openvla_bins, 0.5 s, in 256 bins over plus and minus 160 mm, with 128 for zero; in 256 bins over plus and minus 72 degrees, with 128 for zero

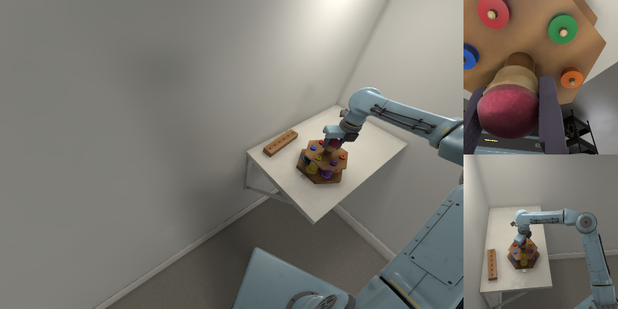R 422 -39 708, 0 64 76, 100 0 0, 47. Base. Camera 656, 0 -65 -76

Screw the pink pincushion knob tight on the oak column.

119 139 119 128 196 208 148 128 128 128
